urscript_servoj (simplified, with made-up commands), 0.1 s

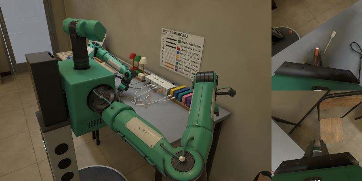R joints 122 90 -101 125 -92 102 -112, 426 -485 216, 21 -14 -97, -57 -82 0, 25. L joints 96 51 -115 122 95 -99 -156, 392 301 15, -35 37 -86, 72 69 0, 21. Torso joints 537. Base. Camera -223 -883 723, 49 74 -45, 83 -55 1
right: servoj([2.1322, 1.5752, -1.7570, 2.1839, -1.5976, 1.7832, -1.9541])
right: rq_move(197)
left: servoj([1.6798, 0.8930, -2.0037, 2.1380, 1.6583, -1.7263, -2.7175])
left: rq_move(207)
set_torso([0.537])
set_base([0.000, 0.000, 0.0000])

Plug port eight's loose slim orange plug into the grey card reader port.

right: servoj([2.1325, 1.5742, -1.7565, 2.1833, -1.5968, 1.7841, -1.9538])
left: servoj([1.6805, 0.8970, -2.0030, 2.1423, 1.6534, -1.7217, -2.7165])
left: rq_move(255)
set_base([0.000, 0.000, -0.0002])
